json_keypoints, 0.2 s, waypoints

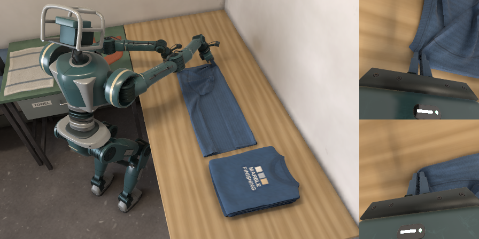R 701 -355 819, 29 -37 -88, -73 -68 5, 5. L 547 -198 819, 29 -36 -89, -71 -70 5, 7. Base. Camera -710 -1019 2114, 54 36 -76, 52 -85 -3
{"right": {"points": [666.1, -310.6, 924.3, 710.0, -346.8, 817.9, 691.7, -364.0, 819.2]}, "left": {"points": [511.8, -154.2, 924.8, 537.1, -207.0, 819.2, 556.1, -188.5, 817.8]}, "base": [0.0, 0.0, 0.000]}

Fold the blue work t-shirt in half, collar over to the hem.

{"right": {"points": [666.3, -312.0, 926.7, 707.9, -349.5, 820.1, 693.3, -363.2, 821.1]}, "left": {"points": [512.6, -154.0, 927.3, 537.4, -206.2, 821.3, 556.5, -187.6, 819.9]}, "base": [-0.1, -0.1, 0.000]}
